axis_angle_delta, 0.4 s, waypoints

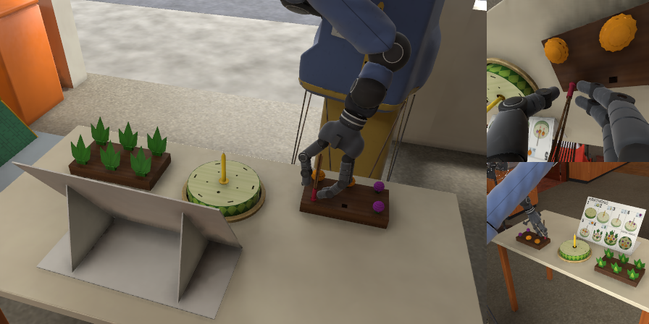R 672 115 876, 32 -22 -92, 9 98 -20, 29, tips 0 -26 176, 15 25 178, -15 25 178. Base. Camera 1451 359 1542, -69 -41 -60, -52 85 2

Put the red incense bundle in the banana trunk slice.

position: 0.0 0.0 -0.6; rotation: 0.62 -0.65 0.44 0.1; gripper: 2.8; thumb: 0.0 0.4 0.0; index: 0.0 0.1 0.0; middle: 0.0 -0.5 0.0
base: 0.0 0.0 0.0
